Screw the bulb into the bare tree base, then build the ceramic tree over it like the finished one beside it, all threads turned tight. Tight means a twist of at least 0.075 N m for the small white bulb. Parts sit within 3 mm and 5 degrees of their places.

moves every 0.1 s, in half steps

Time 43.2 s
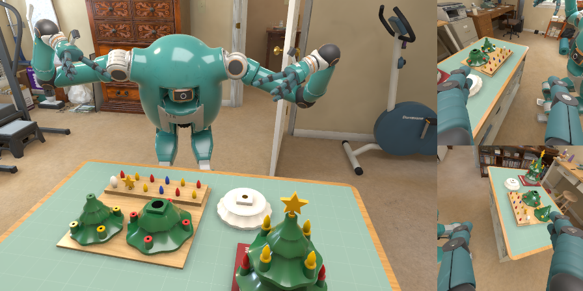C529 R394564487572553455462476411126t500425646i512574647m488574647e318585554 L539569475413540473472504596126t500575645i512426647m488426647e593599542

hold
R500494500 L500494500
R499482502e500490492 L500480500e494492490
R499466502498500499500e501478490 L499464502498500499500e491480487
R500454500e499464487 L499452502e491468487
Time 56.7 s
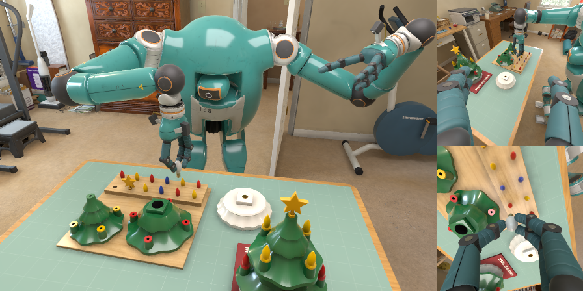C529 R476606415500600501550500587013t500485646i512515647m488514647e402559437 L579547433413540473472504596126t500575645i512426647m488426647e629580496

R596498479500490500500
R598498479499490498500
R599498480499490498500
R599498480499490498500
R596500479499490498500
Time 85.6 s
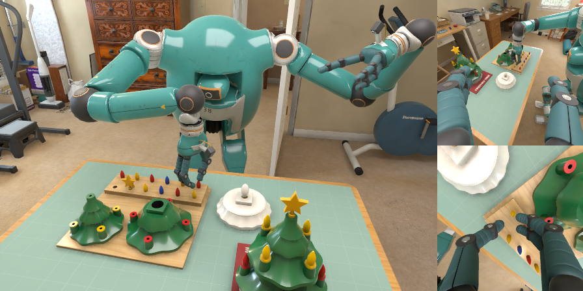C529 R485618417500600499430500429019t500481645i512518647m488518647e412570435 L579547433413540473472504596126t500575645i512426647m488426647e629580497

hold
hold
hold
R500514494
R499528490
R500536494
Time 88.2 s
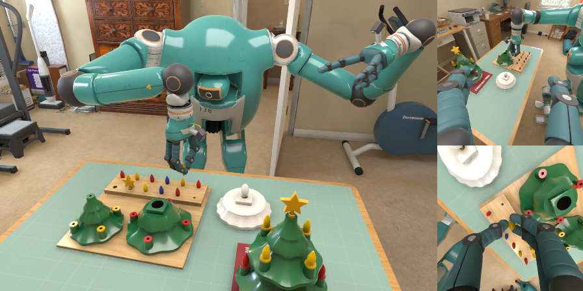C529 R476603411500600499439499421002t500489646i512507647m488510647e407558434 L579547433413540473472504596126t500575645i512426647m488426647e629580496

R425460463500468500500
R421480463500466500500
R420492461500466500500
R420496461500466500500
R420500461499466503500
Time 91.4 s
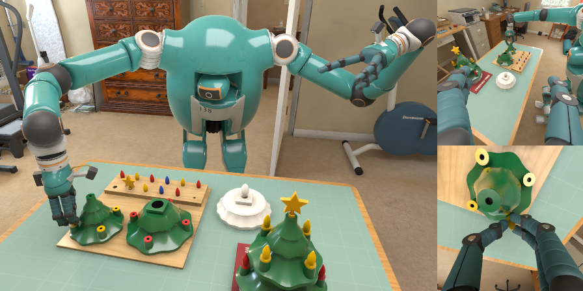C529 R413622382500600500526500403002t500489646i512507647m488510647e383557451 L579547433413540473472504596126t500575645i512426647m488426647e629580497

R500508500
R500506500
hold
hold
R499504498t500502499i500499500m500497499
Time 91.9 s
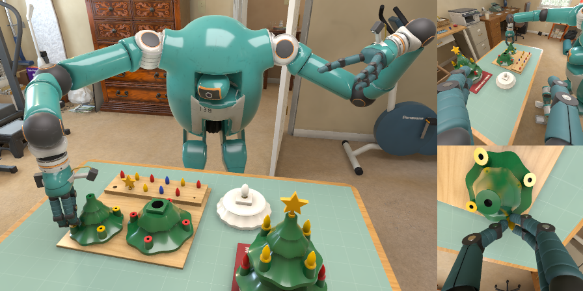C529 R413623382500600500526500403002t500489646i512507647m488510647e383558451 L579547433413540473472504596126t500575645i512426647m488426647e629580497

Rt500500501i500499500m500500501
R498504501t500498500i500502500m500502500
Rt500497500i500504500m500503500
Rt500496499i500505500m500504499
Rt500494500i500509500m500507500
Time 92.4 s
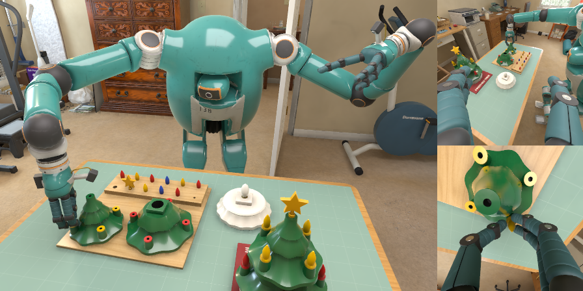C529 R413623382500600500526500403010t500485646i512511647m488513647e383558451 L579547433413540473472504596126t500575645i512426647m488426647e629580496

Rt500496500i500509500
Ri500506500m500504500
R502498499
R502488499
R500476500
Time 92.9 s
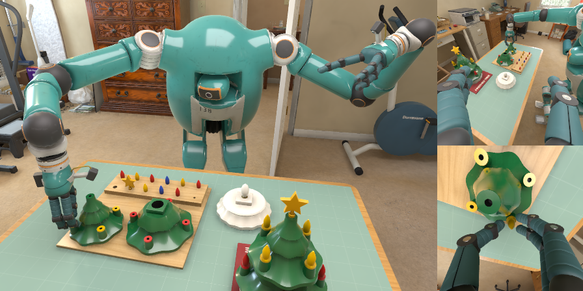C529 R413622382500600500526500403019t500482646i512518647m488518647e383558451 L579547433413540473472504596126t500575645i512426647m488426647e629580496

R500466500
R500460500
R503448501500498500500e496470499
R507436508
R524436528500494500500
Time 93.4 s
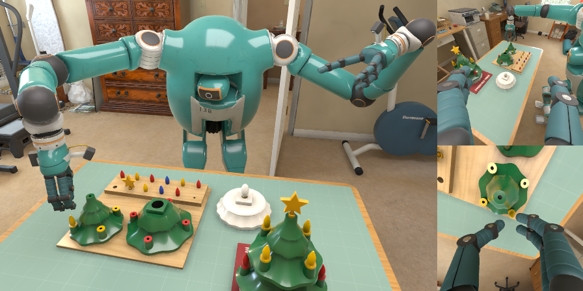C529 R413610383500600500527500404019t500482646i512518647m488518647e382551451 L579547433413540473472504596126t500575645i512426647m488426647e629580496

R540448546500488500500
R551480561502486499500
R558512569502484499500
R562530573502484499500
R561534571500484500500
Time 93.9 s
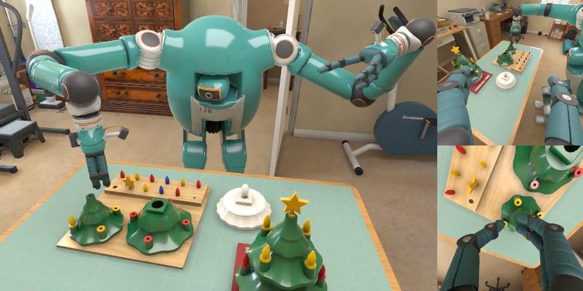C529 R429607401500600500541500409019t500482646i512518647m488518647e377549455 L579547433413540473472504596126t500575645i512426647m488426647e629580496

R561534571500484500500
R559534571502484499500
R558534567502484499500
R551532561502486499500
R538522546502490499500
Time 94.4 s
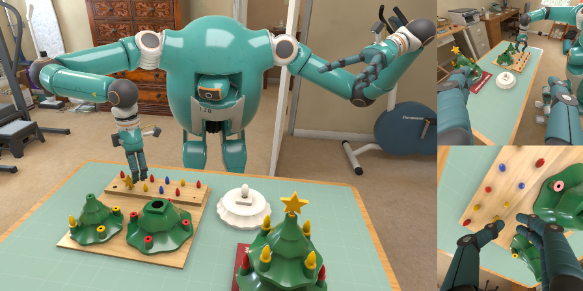C529 R444616419500600500553500416019t500482646i512518647m488518647e378555455 L579547433413540473472504596126t500575645i512426647m488426647e629580496

R527514531500494500500
R513508515
hold
R500500500
hold
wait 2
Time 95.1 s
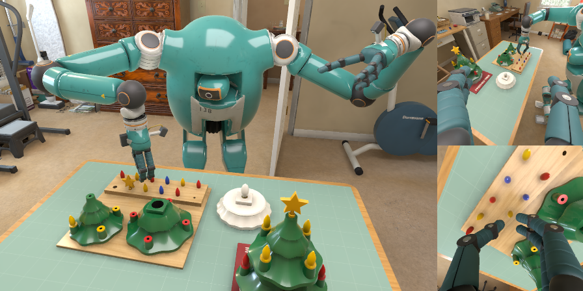C529 R447617422500600500555500416019t500482646i512518647m488518647e379557455 L579547433413540473472504596126t500575645i512426647m488426647e629580496

R498518501e497502503
R498536501e499508503
R498542501
R500538500
R500528500
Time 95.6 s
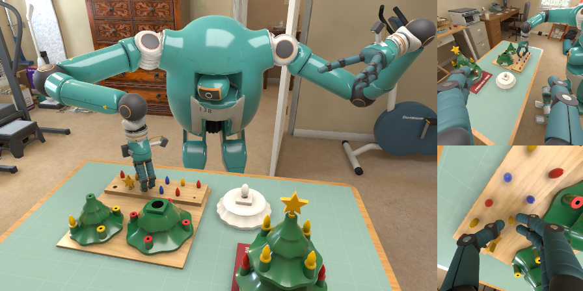C529 R447625423500600500555500416019t500482646i512518647m488518647e379559455 L579547433413540473472504596126t500575645i512426647m488426647e629580496

R500522500t500505500i500496500m500495500
R500514500t500506500i500495500m500494500
R500508500t500506500i500495500m500494500
R500504500t500506500i500495500m500494500
Rt500506500i500495500m500494500
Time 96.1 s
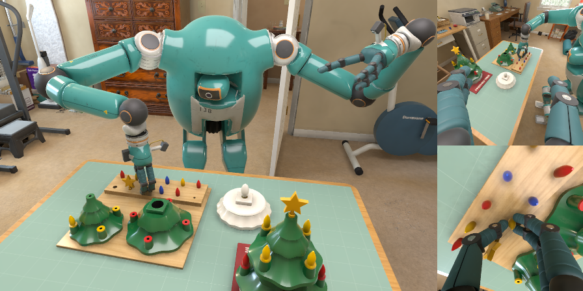C529 R447629423500600500555500416006t500489646i512512647m488511647e379561455 L579547433413540473472504596126t500575645i512426647m488426647e629580496

Rt500506500i500495500m500494500
Rt500503499i500498499m500498499
Rt500505497i500497498m500497498
hold
R500498500t500504498
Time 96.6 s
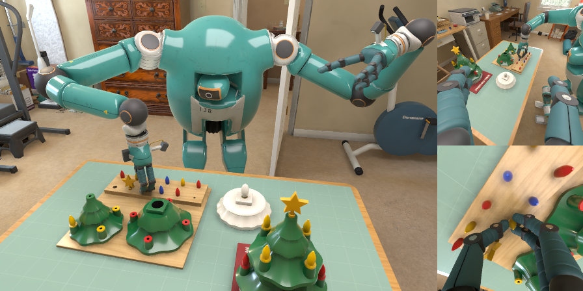C529 R446629423500600500555500416002t500491646i512512647m488508647e379561455 L579547433413540473472504596126t500575645i512426647m488426647e629580496

R500486500i500496499m500498499
R499472498500498500500
R494456487500494500500
R485446473500488500500
R472450446500478500500
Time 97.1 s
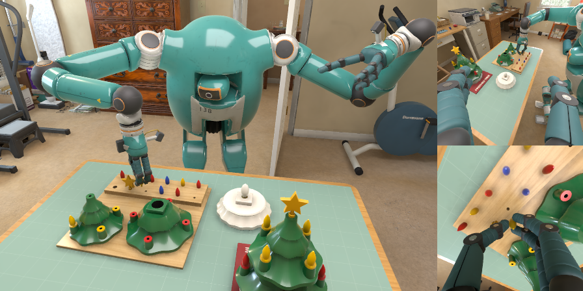C529 R445620420500600500559500419002t500491646i512512647m488508647e379556455 L579547433413540473472504596126t500575645i512426647m488426647e629580496

R462462422500470500500
R458470417500468500500
R460474423500468500500
R470480440498474501500
R479486461498484501500
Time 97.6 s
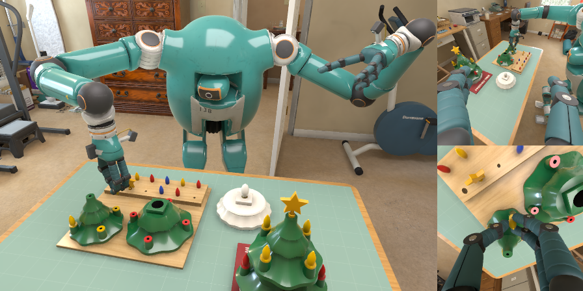C529 R434611399500600500580500439002t500491646i512512647m488508647e381553452 L579547433413540473472504596126t500575645i512426647m488426647e629580496

R489492480498492501500
hold
R500502500
hold
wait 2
R499510498
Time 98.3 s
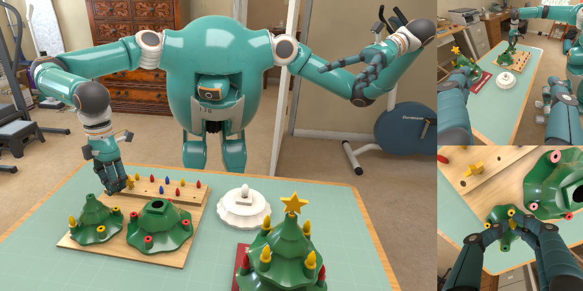C529 R434611397500600500581500441002t500491646i512512647m488508647e381553451 L579547433413540473472504596126t500575645i512426647m488426647e629580496

R499520498
R499526498
R499528498
R499528498
R502528499
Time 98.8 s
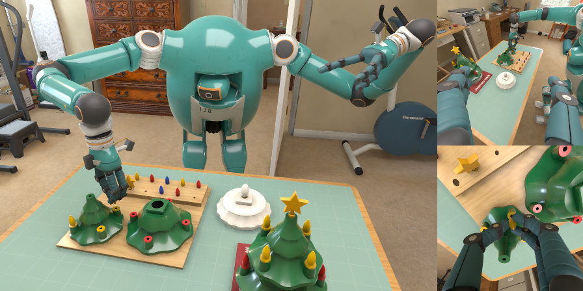C529 R433617397500600500581500441002t500491646i512512647m488508647e382556451 L579547433413540473472504596126t500575645i512426647m488426647e629580496

R502522499
R500514500
R498512501
R500512500
R500508500
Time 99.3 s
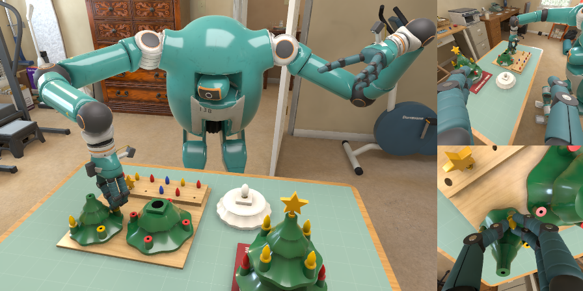C529 R433622396500600500581500441002t500491646i512512647m488508647e382558451 L579547433413540473472504596126t500575645i512426647m488426647e629580496

R500504500i500495498m500499500
R500502500
hold
hold
R500502500t500502499i500498499
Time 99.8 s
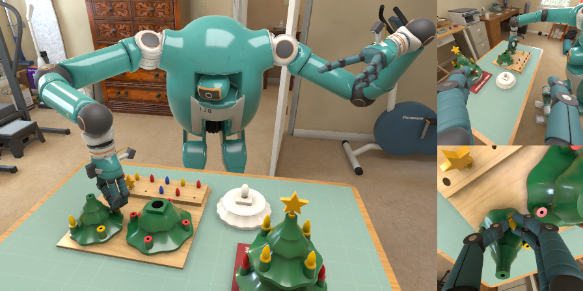C529 R433623396500600500581500441002t500491646i512512647m488509647e382558451 L579547433413540473472504596126t500575645i512426647m488426647e629580496

Rt500501500i500500501m500500499
Rt500498500i500502500m500502500
Rt500497500i500503500m500503500
Rt500496499i500504499m500505500
Rt500493500i500507500m500508500
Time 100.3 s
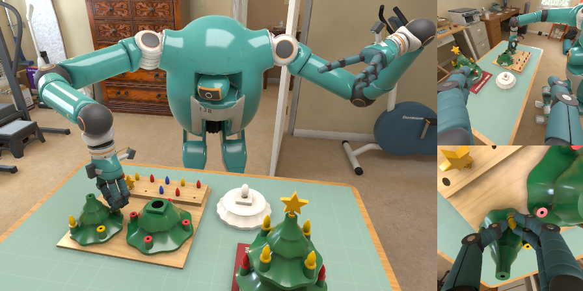C529 R433623396500600500581500441008t500488646i512514647m488511647e382558451 L579547433413540473472504596126t500575645i512426647m488426647e629580496

Rt500494500i500504500m500506500
Ri500501500
R500498500t500498500m500502500
R500490500i500499500e499488498
R500478500
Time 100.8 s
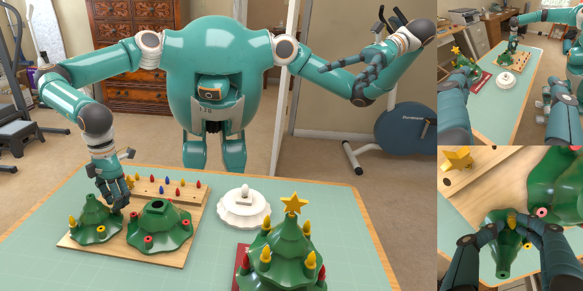C529 R433622396500600500581500441019t500482646i512518647m488517647e382557451 L579547433413540473472504596126t500575645i512426647m488426647e629580496

R500466500
R503462501500498500500
R518466511500492500500
R534476520500484500500
R552490529500474500500
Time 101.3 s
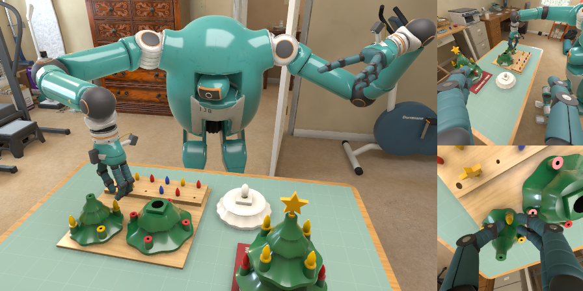C529 R437614399500600499584500446019t500482646i512517647m488518647e382554451 L579547433413540473472504596126t500575645i512426647m488426647e629580496

R563502538502468499500
R568508541502466499500
R570508540500466500500
R568506541500466500500
R568506541500466500500
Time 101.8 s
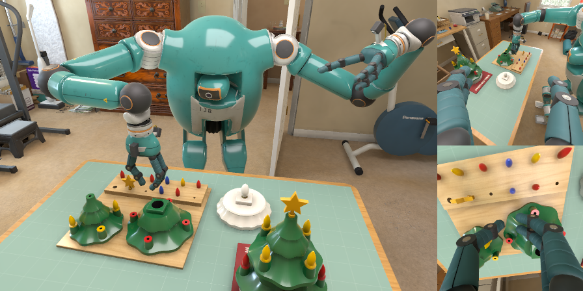C529 R456615410500600500597500476019t500482646i512517647m488518647e389558445 L579547433413540473472504596126t500575645i512426647m488426647e629580496

R568508541500466500500
R568508541500466500500e542510474
R568506541500466500500
R568506541500468500500
R566508540502468499500
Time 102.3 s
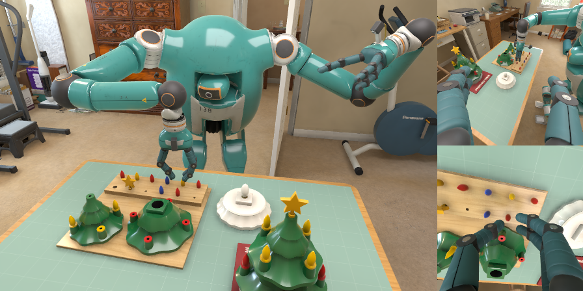C529 R474617421500600500600500508019t500482646i512517647m488518647e401562438 L579547433413540473472504596126t500575645i512426647m488426647e629580497

R560506535502470499500
R547504527500478500500
R531502517500486500500
R514502510500492500500
hold
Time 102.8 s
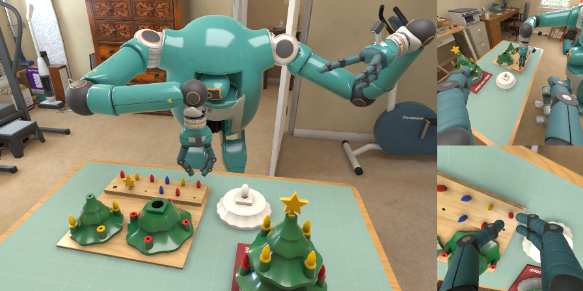C529 R485618428500600500596500527019t500482646i512517647m488518647e411565434 L579547433413540473472504596126t500575645i512426647m488426647e629580497

R500500500
hold
hold
R501516496
R500530494
R499536498
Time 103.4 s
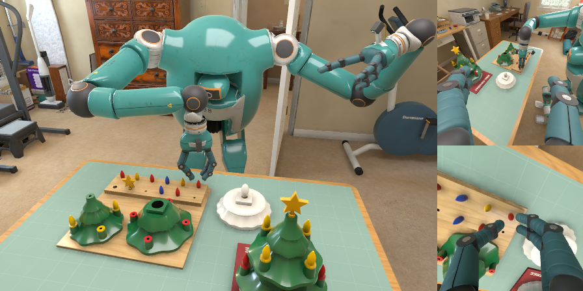C529 R485622427500600500596500527019t500482646i512517647m488518647e411566434 L579547433413540473472504596126t500575645i512426647m488426647e629580497

R500536500
R500530500
R500522500t500505500i500495500m500496500
R500514500t500506500i500494500m500495500
R500508500i500494500m500495500
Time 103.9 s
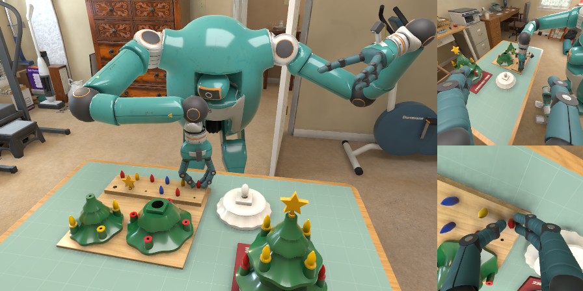C529 R485628427500600500596500527011t500486646i512513647m488514647e411570436 L579547433413540473472504596126t500575645i512426647m488426647e629580497

R500504500t500506500i500494500m500495500
Rt500506500i500494500m500495500
Rt500506500i500494500m500495500
Rt500502499i500498499m500499499
Rt500504498i500496498m500497499
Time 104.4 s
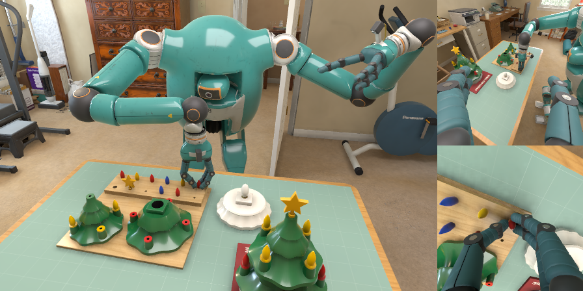C529 R485629427500600500596500527004t500490646i512509648m488511647e411570436 L579547433413540473472504596126t500575645i512426647m488426647e629580497

Rm500497498
R500498500
R500486500
R499472498
R492454490500502500500
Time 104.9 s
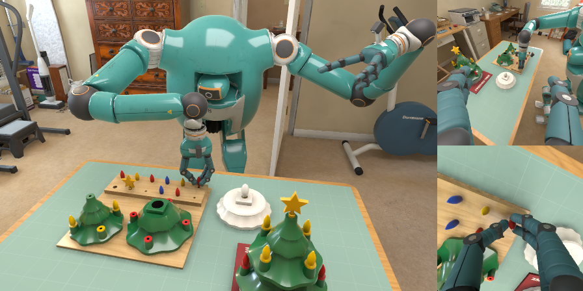C529 R485626427500600500596500527003t500490646i512509647m488510646e411569435 L579547433413540473472504596126t500575645i512426647m488426647e629580497

R482442476500504500500
R461448452500508500500
R444462430500510500500
R437470424500510500500
R444472430500510500500
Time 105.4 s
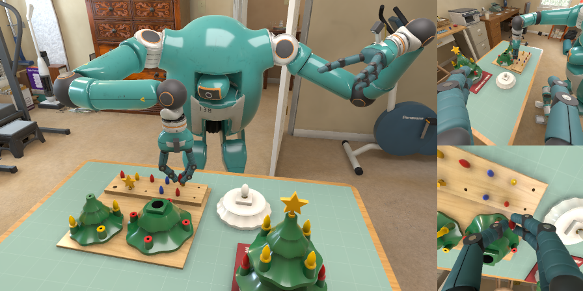C529 R472613411500600500598500519003t500490646i512509647m488510646e403560437 L579547433413540473472504596126t500575645i512426647m488426647e629580497

R457478447500508500500
R469486464500506500500
R485494480t500504498m500499500
R496498493498502501500
hold
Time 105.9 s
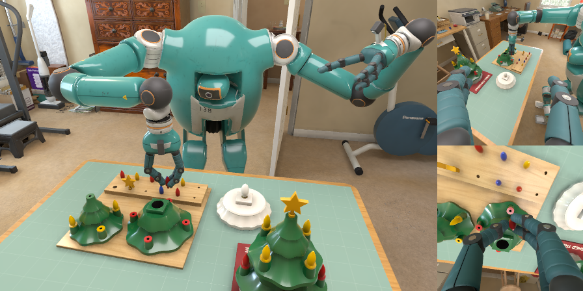C529 R467610404500600500599500515003t500490646i512509647m488511647e400557438 L579547433413540473472504596126t500575645i512426647m488426647e629580497

hold
hold
R498512501
R498522501
R498530501e497508503
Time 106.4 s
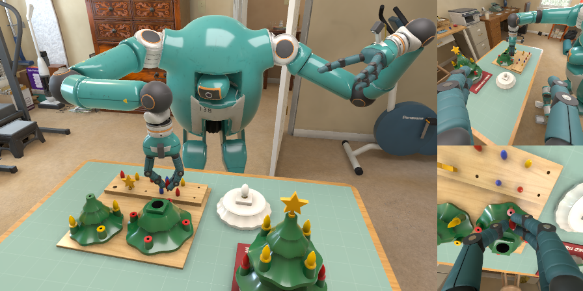C529 R467613404500600500599500515003t500490646i512509647m488511647e400558438 L579547433413540473472504596126t500575645i512426647m488426647e629580497

R498532501e499508503
R498530501
R500528500
R499520498
R500514500
